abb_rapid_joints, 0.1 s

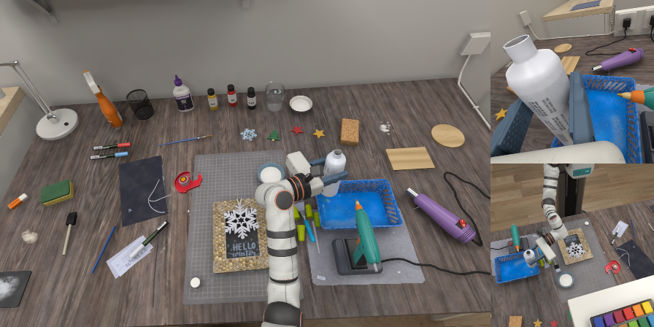R joints 35 18 90 124 78 47, 566 -436 199, 32 -94 -12, -94 -34 10, 48. Torso joints 675. Camera 172 -206 847, 57 3 -82, -3 -100 -6
MoveAbsJ [35.0,17.5,89.6,124.1,78.3,46.7], vmax, fine, tool0;
g_MoveTo 48.4;
Set_torso [674.9];

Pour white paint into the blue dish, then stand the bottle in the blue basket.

MoveAbsJ [34.5,18.4,86.7,121.8,78.8,55.3], vmax, fine, tool0;
g_MoveTo 38.8;
